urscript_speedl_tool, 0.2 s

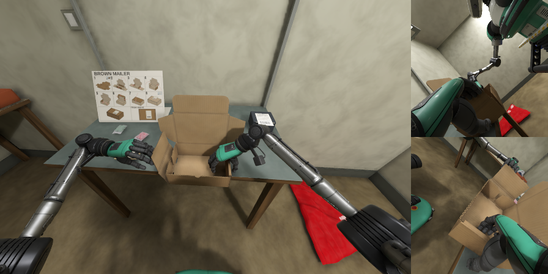R 74 481 344, 1 100 1, -100 1 5, 69, tips 15 4 125, 21 89 125, 4 89 125, -12 90 121, -28 90 109. L -220 408 316, 72 70 -4, -68 71 19, 60, tips 15 -9 124, 21 -84 125, 4 -85 126, -13 -85 122, -28 -87 109. Base. Camera 1299, 0 66 75, 100 1 0

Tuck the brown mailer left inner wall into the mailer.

speedl(in_tool([0.000, 0.000, 0.000, 0.00, 0.00, 0.00]), a=5) # right
rq_move(57) # right
set_thumb([0.000, 0.000, 0.000]) # right
set_index([0.000, 0.000, 0.000]) # right
set_middle([0.000, 0.000, 0.000]) # right
set_ring([0.000, 0.000, 0.000]) # right
set_little([0.000, 0.000, 0.000]) # right
speedl(in_tool([-0.096, -0.044, 0.001, -0.27, 0.34, -0.22]), a=5) # left
rq_move(95) # left
set_thumb([0.000, 0.000, 0.000]) # left
set_index([0.000, 0.000, 0.000]) # left
set_middle([0.000, 0.000, 0.000]) # left
set_ring([0.000, 0.000, 0.000]) # left
set_little([0.000, 0.000, 0.000]) # left
set_base([0.000, 0.000, 0.00])
